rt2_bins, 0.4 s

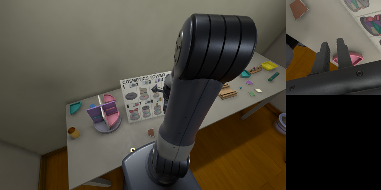R 294 -145 155, -4 1 -100, 83 -55 -4, 15. Base. Camera 10 123 760, 57 -24 -78, -39 -92 0

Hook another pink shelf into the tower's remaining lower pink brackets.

0 96 88 126 122 144 37 220 128 128 128
